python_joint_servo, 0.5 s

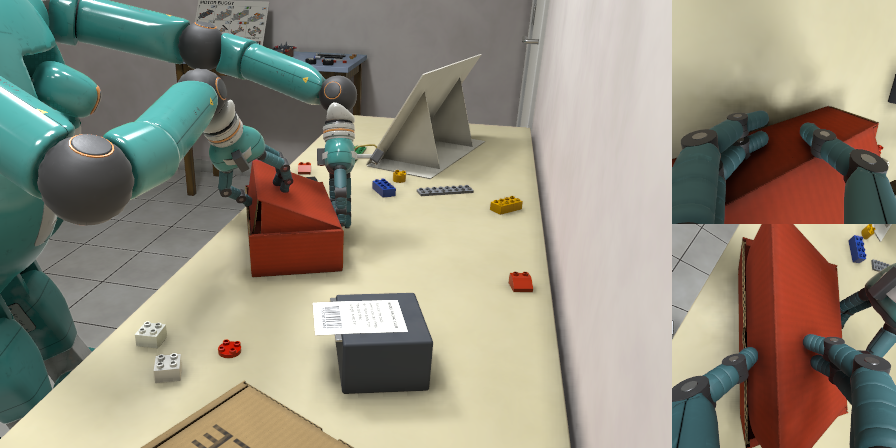R joints 63 49 -55 118 55 -66 70, 463 -31 119, 37 44 -82, 90 4 43, 47, tips 0 -34 146, 12 26 147, -12 34 147. L joints 87 21 -78 38 -65 63 -73, 604 -12 51, -2 -48 -88, -11 -87 48, 30, tips 0 24 146, 12 -23 146, -12 -23 147. Torso joints 473. Base. Camera 463 -1050 498, 11 91 -40, 99 -12 1
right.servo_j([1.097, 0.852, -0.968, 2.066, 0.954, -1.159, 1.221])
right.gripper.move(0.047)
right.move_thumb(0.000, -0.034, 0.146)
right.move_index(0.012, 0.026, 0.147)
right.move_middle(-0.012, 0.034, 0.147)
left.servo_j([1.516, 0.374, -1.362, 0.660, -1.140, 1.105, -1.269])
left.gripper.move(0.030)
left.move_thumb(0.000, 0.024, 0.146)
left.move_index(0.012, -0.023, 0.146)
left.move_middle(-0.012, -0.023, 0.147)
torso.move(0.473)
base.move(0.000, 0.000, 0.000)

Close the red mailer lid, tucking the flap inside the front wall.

right.servo_j([1.145, 0.834, -0.974, 1.969, 1.140, -1.194, 1.180])
right.gripper.move(0.045)
right.move_thumb(0.000, -0.033, 0.146)
right.move_index(0.012, 0.025, 0.147)
right.move_middle(-0.012, 0.033, 0.147)
left.servo_j([1.515, 0.370, -1.361, 0.651, -1.139, 1.108, -1.274])
left.move_middle(-0.012, -0.023, 0.146)
